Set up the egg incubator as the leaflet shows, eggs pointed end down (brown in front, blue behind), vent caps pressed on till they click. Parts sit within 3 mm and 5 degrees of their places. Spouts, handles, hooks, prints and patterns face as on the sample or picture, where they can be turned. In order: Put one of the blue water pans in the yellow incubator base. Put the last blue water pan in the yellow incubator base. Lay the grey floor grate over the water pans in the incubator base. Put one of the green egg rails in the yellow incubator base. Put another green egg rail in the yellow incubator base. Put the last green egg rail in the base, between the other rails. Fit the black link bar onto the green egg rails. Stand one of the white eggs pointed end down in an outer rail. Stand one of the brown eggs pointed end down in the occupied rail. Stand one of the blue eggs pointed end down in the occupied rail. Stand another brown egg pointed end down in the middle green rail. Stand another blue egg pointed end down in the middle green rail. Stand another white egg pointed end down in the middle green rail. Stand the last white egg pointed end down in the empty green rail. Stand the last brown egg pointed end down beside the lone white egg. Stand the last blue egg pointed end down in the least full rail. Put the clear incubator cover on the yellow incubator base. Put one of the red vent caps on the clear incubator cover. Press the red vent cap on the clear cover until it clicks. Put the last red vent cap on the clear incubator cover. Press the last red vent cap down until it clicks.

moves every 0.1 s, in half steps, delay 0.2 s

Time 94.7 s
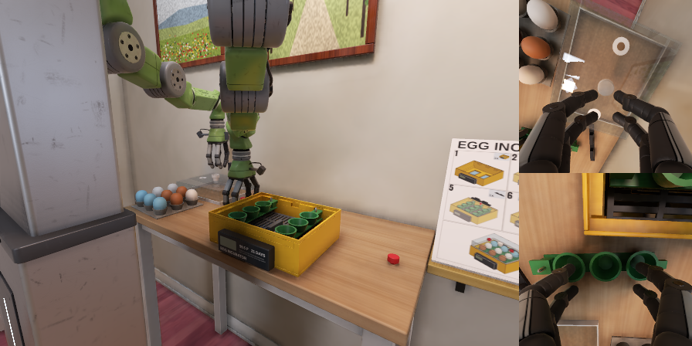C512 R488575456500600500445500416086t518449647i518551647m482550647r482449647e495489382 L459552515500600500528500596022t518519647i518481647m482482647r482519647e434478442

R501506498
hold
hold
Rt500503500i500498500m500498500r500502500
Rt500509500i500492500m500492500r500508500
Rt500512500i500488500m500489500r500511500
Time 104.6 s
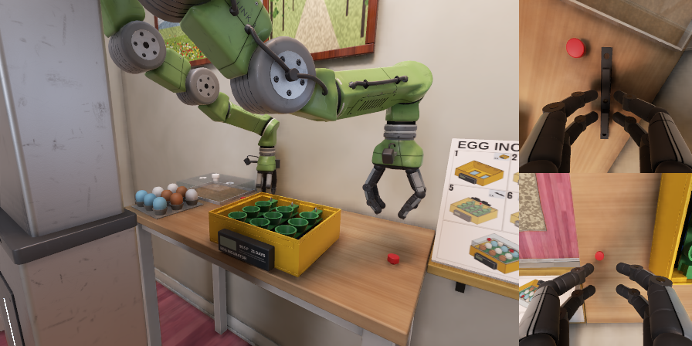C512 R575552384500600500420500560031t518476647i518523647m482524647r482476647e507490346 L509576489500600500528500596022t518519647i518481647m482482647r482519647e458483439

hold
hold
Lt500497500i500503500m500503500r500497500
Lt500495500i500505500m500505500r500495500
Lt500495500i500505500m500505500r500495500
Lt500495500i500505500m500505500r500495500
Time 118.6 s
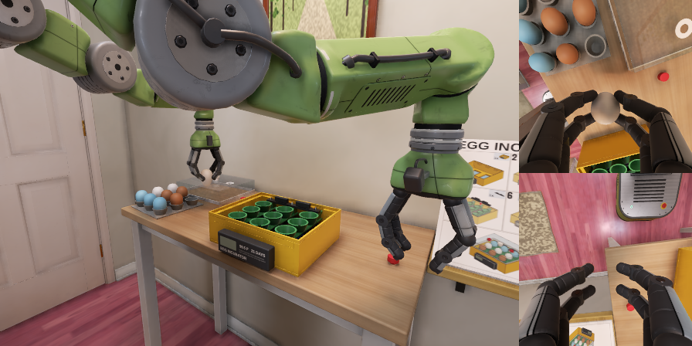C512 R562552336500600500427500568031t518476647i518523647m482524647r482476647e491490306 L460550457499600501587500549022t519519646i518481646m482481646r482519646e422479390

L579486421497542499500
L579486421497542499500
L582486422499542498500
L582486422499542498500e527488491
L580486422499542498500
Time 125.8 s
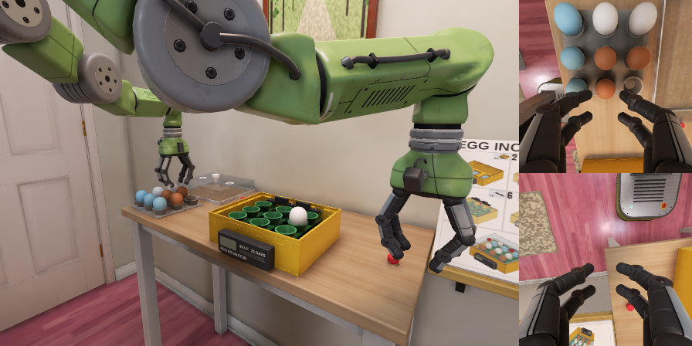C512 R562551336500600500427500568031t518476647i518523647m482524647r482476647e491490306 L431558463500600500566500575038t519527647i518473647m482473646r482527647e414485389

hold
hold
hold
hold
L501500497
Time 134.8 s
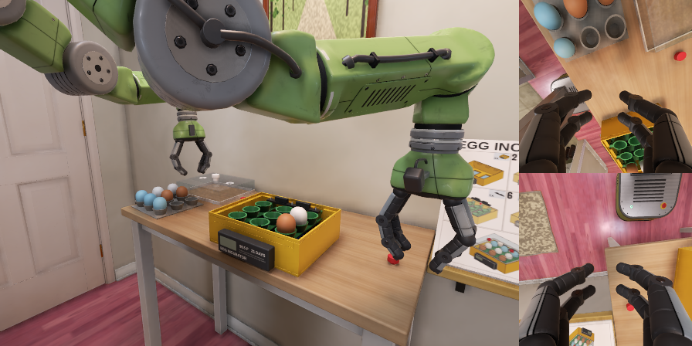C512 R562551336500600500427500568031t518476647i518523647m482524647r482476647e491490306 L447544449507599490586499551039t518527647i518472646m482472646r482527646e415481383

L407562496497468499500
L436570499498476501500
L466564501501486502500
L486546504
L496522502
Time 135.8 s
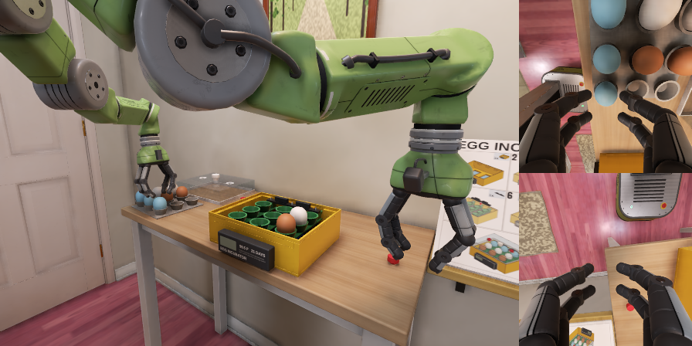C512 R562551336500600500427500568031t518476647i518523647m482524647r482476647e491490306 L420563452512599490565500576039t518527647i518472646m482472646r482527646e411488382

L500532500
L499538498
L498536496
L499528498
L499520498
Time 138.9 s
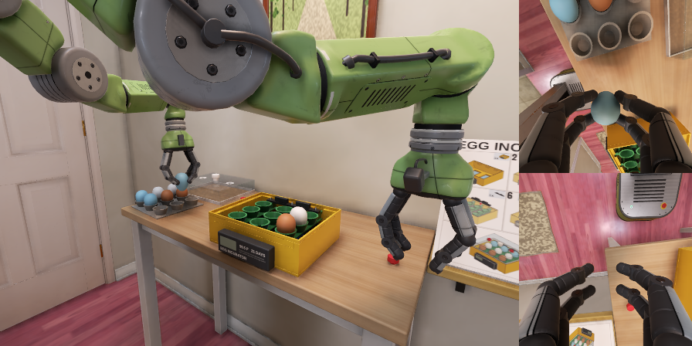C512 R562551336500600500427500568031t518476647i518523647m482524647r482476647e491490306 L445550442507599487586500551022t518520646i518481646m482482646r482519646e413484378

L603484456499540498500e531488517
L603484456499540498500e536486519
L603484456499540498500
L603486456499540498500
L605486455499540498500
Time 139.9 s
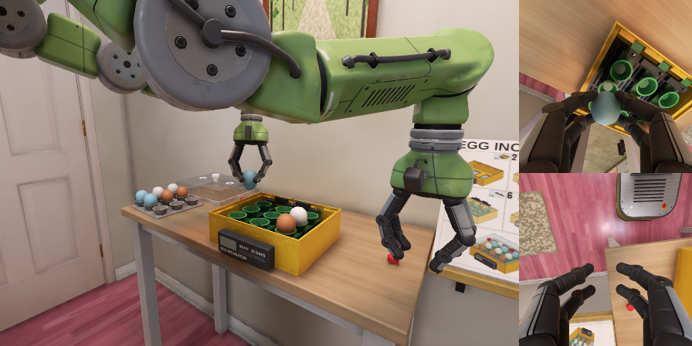C512 R562551336500600500427500568031t518476647i518523647m482524647r482476647e491490306 L499543419496599485598501483022t518520646i518481646m482482646r482519646e436479386

L603490456501538497500
L599500458499538498500
L585526464498532496500
L564554473498526496500
L533568486
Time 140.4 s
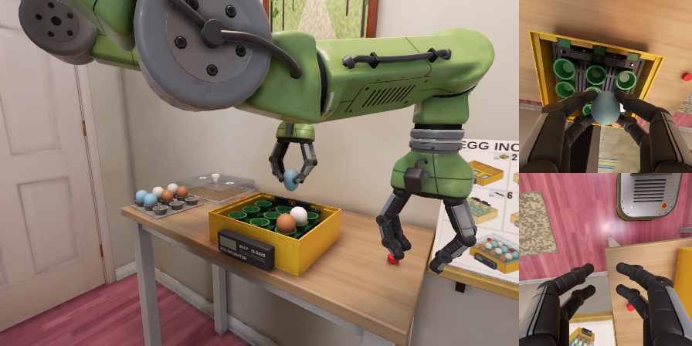C512 R562551336500600500427500568031t518476647i518523647m482524647r482476647e491490306 L525541409491599487586501450022t518520646i518481646m482482646r482519646e459471389

L510564498
L496554502501500497500
L496540500
L497526499
L498520501
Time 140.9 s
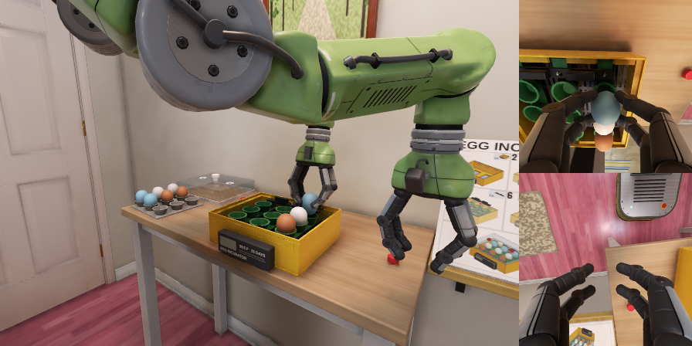C512 R562552336500600500427500568031t518476647i518523647m482524647r482476647e491490305 L534556405490599487580500440022t518520646i518481646m482482646r482519646e470472389

L498510501t500491497i501511496m501510497r501490497
Lt500493498i501509498m501508498r501493498
Lt500492497i501510497m501509497r501491497
Lt499491497i501511496m501511496r501489496
Lt499493498i501509497m501509497r501491497
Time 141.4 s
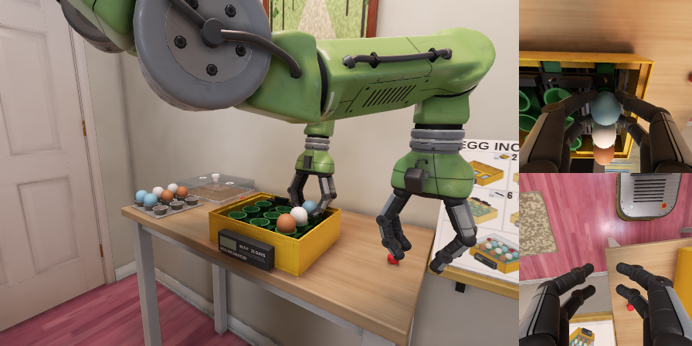C512 R562551336500600500427500568031t518476647i518523647m482524647r482476647e491490306 L534560405491599488580500440022t519520646i518482646m482481646r482519646e471473390

Lt500498499i500503499m500503499r500497499
Lt500501500i500499500m500499500r500501500
Lt500501500i500499500m500499500r500502500
Lt500502500i500498500m500498500r500502500
Lt500503500i500497501m500498500r500502500
Lt500505500i500494501m500495500r500505500
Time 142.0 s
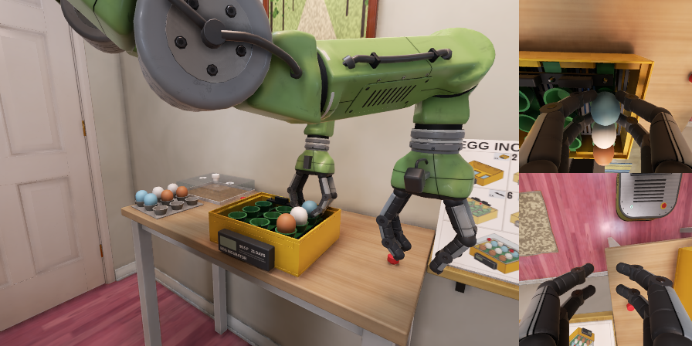C512 R562552336500600500427500568031t518476647i518523647m482524647r482476647e491490306 L534560405491599488580500440025t519521646i518480645m482479646r482521646e471473389

Li500492501m500494500r500505500
Li500491501m500494500
Lt500501500i500492502m500498500
L496496500t500501500i500498501
L496478500i500501500
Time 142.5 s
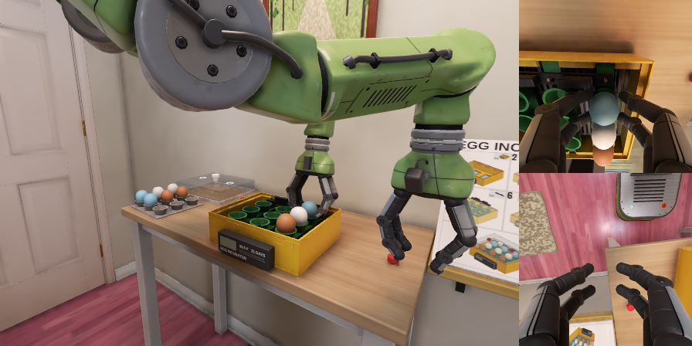C512 R562552336500600500427500568031t518476647i518523647m482524647r482476647e491490306 L534561405491599488580500440038t519526646i518472646m482472646r482526646e471473389

L496456500r500501500
L496430502
L490416507500496500500
L465422526502486499500
L434440545502476499500
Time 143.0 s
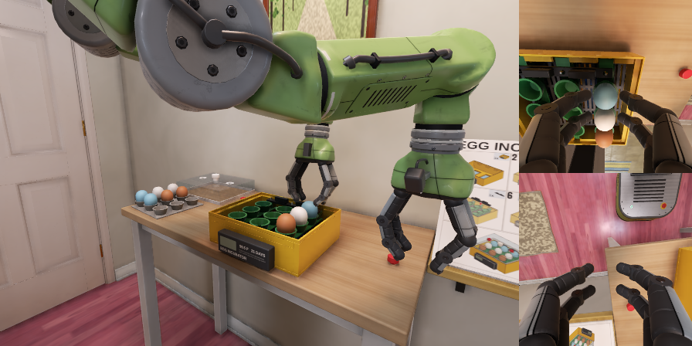C512 R562552336500600500427500568031t518476647i518523647m482524647r482476647e491490305 L534550405491599488580500440039t519527647i518472646m482473646r482527646e468472389

L415466560502468499500
L409486567502464499500
L407500568503464501500
L405502569503462501500
L407502568503462501500
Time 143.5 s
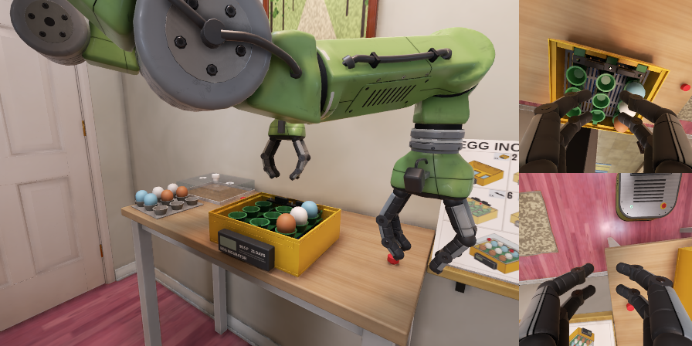C512 R562551336500600500427500568031t518476647i518523647m482524647r482476647e491490306 L517540418496599488592499461039t519527647i518472646m482473646r482527646e452474390

L407502568504464500500
L409502567505464502500
L409504567505462502500
L409504567503464503500
L409502567504464500500
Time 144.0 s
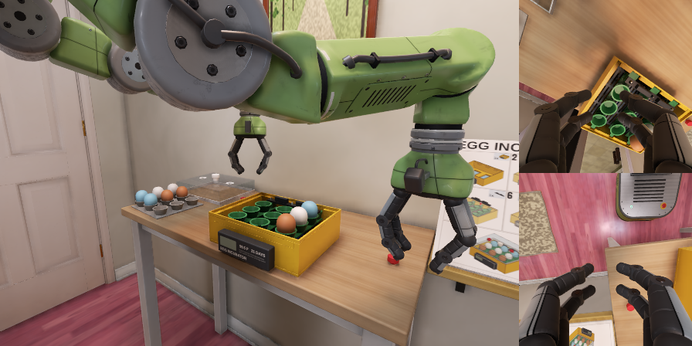C512 R562551336500600500427500568031t518476647i518523647m482524647r482476647e491490306 L493540436500600490600499494039t519527647i518472646m482473646r482527646e436479391

L409502567504464500500
L410502564505464502500
L410502564503464503500
L410504564503464503500
L411504566503464503500
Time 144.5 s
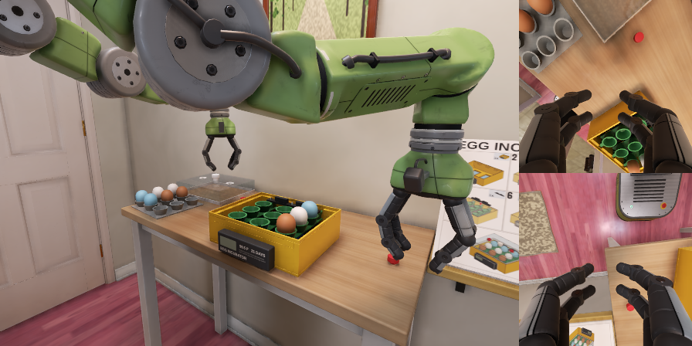C512 R562551336500600500427500568031t518476647i518523647m482524647r482476647e491490306 L470541454503600494596499527039t519527647i518472646m482473646r482527646e427481393

L411506566506464504500
L411512566506464504500
L414518563503464503500
L416528562503466503500
L418538559503466503500
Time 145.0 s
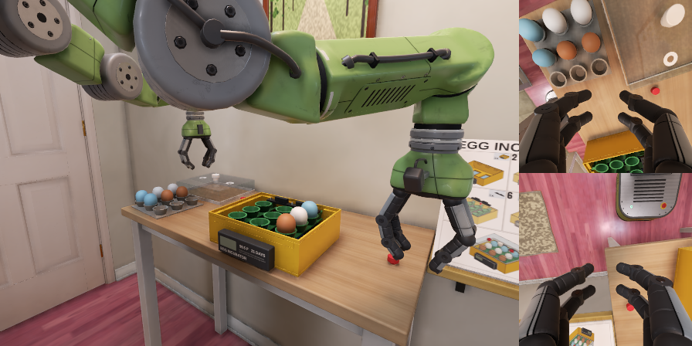C512 R562551336500600500427500568031t518476647i518523647m482524647r482476647e491490306 L447544471502600498583500556039t519527647i518472646m482473646r482527646e421482399

L431554551503472503500
L446564541503478503500
L466564523503486503500
L482554510503492501500
L496532502
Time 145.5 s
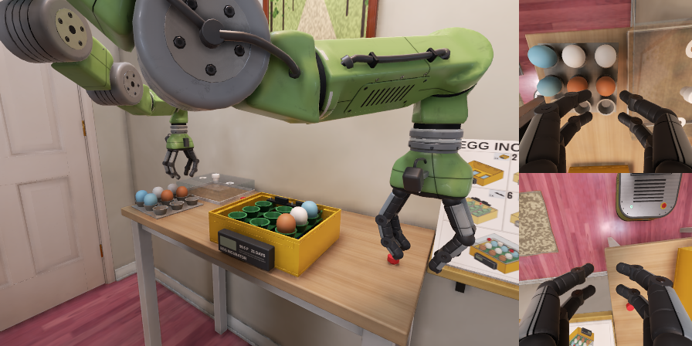C512 R562551336500600500427500568031t518476647i518523647m482524647r482476647e491490306 L429557485500600499566500575039t519527647i518472646m482473646r482527646e417484409

L501510497
hold
hold
hold
hold
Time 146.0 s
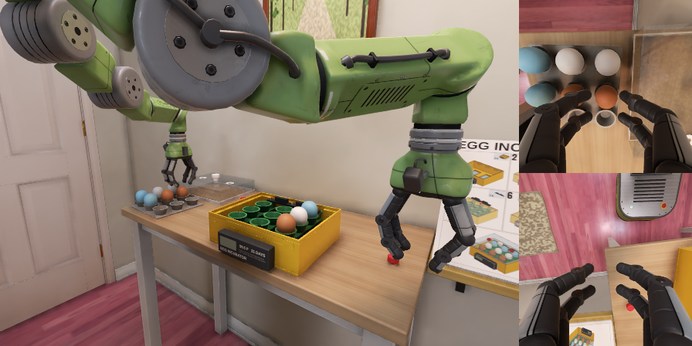C512 R562551336500600500427500568031t518476647i518523647m482524647r482476647e491490306 L428563486500600500564500577039t519527647i518472646m482473646r482527646e416486411

L500514500
L502530499
L501538497
L501534497503500501500
L499528498
L501520497t500497500i500502500m500502500r500498500
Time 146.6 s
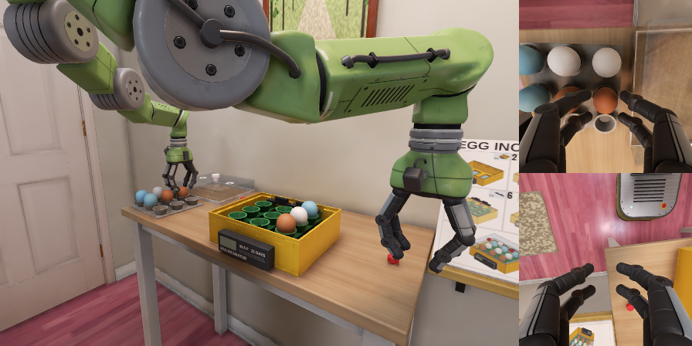C512 R562551336500600500427500568031t518476647i518523647m482524647r482476647e491490306 L428568486500600500564500577039t519527647i518472646m482473646r482527646e417487412

Lt500495500i500508500m500508500r500493500
L499502498t500495500i500510500m500506500r500491500
Lt500495500i500505500r500496500
Lt500495500i500501500m500504500r500496500
Lt500498499i500504499m500504499r500497499
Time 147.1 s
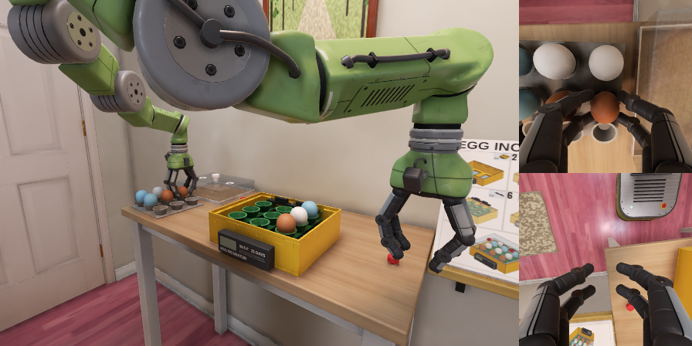C512 R562551336500600500427500568031t518476647i518523647m482524647r482476647e491490306 L428573486500600501564500577029t519523646i518478647m482478646r482522646e417488412

Lt500495498i500511496m500509497r500491497
Lt500493497i500515495m500512496r500488496
L499494498r500488496
L499476498t500492497r500488496
L500456496r500488496
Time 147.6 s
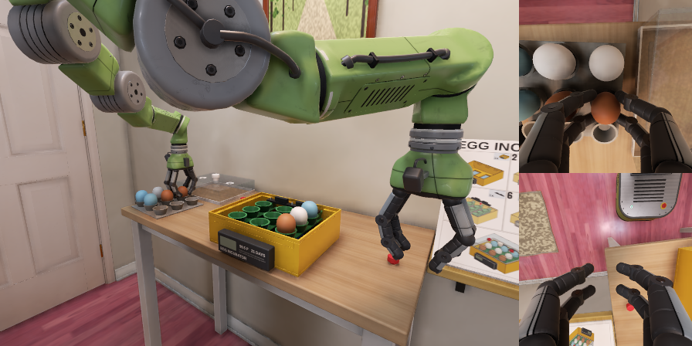C512 R562551336500600500427500568031t518476647i518523647m482524647r482476647e491490306 L428573486500600501564500577024t519520646i518480646m482481646r482520646e417488412

L505430491500504500500e499480487
L514418481498508501500t499492497i500514495m500511496r500487495
L532422458500520500500
L552444432500530500500r500487496
L566464415497538499500
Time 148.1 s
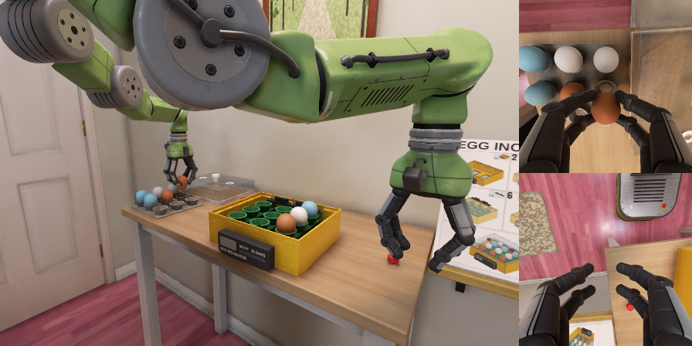C512 R562551336500600500427500568031t518476647i518523647m482524647r482476647e491490306 L429560484500600501566500575023t519520646i518481646m482482646r482519646e417485408

L571476411497540499500
L571484411498542501500
L571486411498542501500
L571488411497542499500
L570488409497544499500
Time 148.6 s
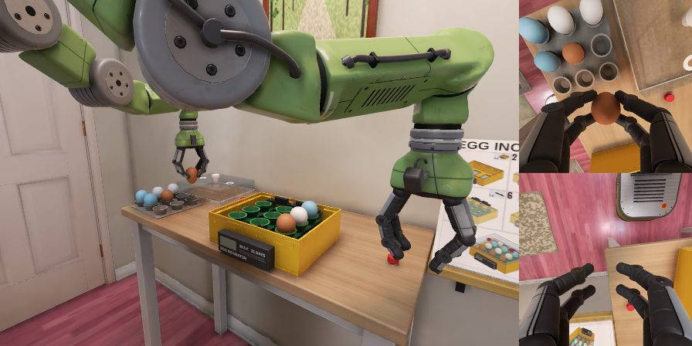C512 R562551336500600500427500568031t518476647i518523647m482524647r482476647e491490306 L445551465500600501586500550023t519520646i518481646m482482646r482519646e419486392

L571488411499542498500
L571486411499542498500
L570488409497542499500
L571488411497542499500
L571488411497542499500
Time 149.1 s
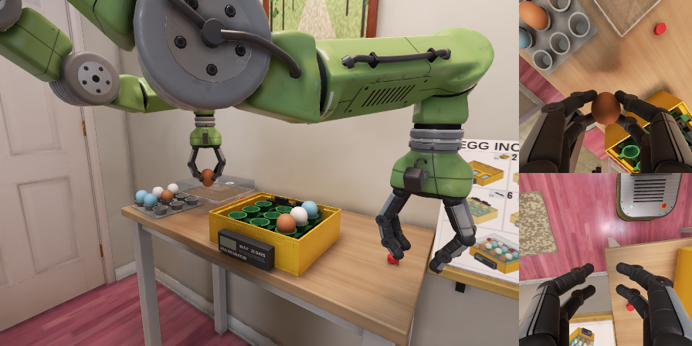C512 R562551336500600500427500568031t518476647i518523647m482524647r482476647e491490306 L464547442500600501599500515023t519520646i518481646m482482646r482519646e418486379

L571486411499542498500
L571488411499542498500
L571490411499542498500e517488495
L570494409497542499500
L569502412497542499500
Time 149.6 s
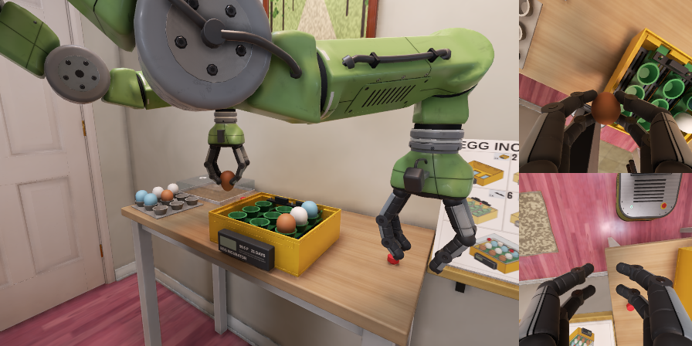C512 R562551336500600500427500568031t518476647i518523647m482524647r482476647e491490306 L482544419500600501597500478023t519520646i518481646m482482646r482519646e419485375

L566518415499540498500
L559536425499536498500
L541550448499526498500
L521556472499514498500
L506552489
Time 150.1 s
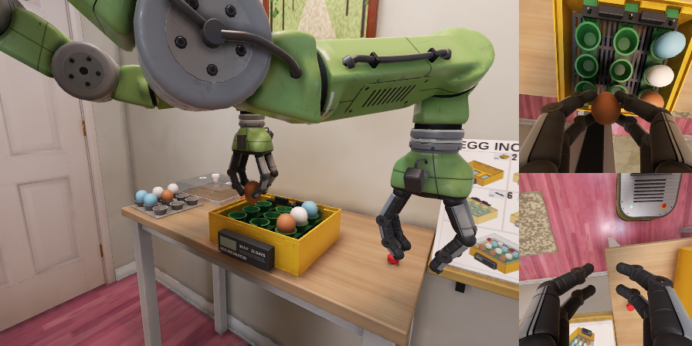C512 R562551336500600500427500568031t518476647i518523647m482524647r482476647e491490306 L500547398500600501583501445023t519520646i518481646m482482646r482519646e426484374

L500542496
L497528499
L496520500
L498510501
hold
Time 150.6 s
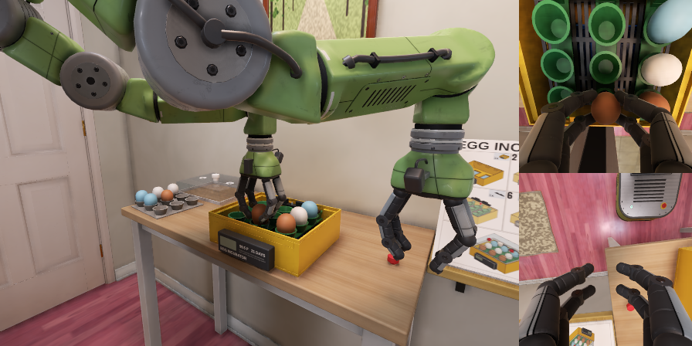C512 R562551336500600500427500568031t518476647i518523647m482524647r482476647e491490306 L503559394500600501580500440023t519520646i518481646m482482646r482519646e428488374

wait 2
Lt500496499i500507498m500506498r500494498
Lt500499500i500501500m500501500r500499500
Lt500501500i500499500m500499500r500501500
Lt500502500i500499500m500498500r500501500
Lt500502500i500498500m500498500r500502500
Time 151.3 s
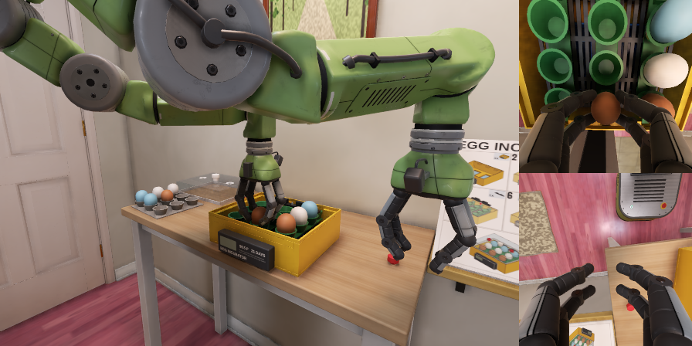C512 R562551336500600500427500568031t518476647i518523647m482524647r482476647e491490306 L503561394501600500580500440025t519521646i518479646m482481646r482520646e428489374

Lt500503500i500498500m500497500r500503500
Lt500503500i500496500m500497500r500504500
Lt500502500i500497500
Lt500501500m500497500r500503500
Lt500501500i500498500m500497500
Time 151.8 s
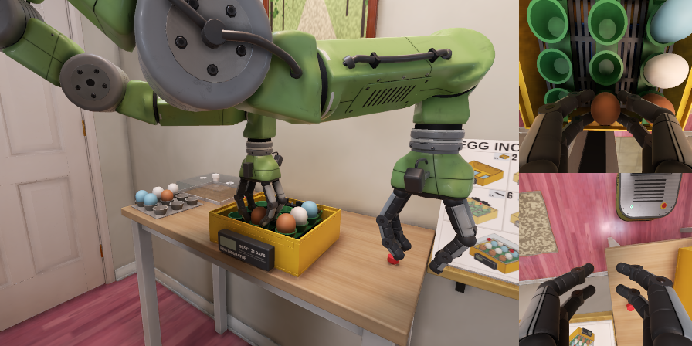C512 R562552336500600500427500568031t518476647i518523647m482524647r482476647e491490306 L503561394501600501580500440033t519525646i518476646m482477646r482524646e428489374

L497488499t500502500m500497500r500502500
L497468499
L496440502i500499500
L494416502500498500500
L487414521498488501500m500499500
L475434550498474501500
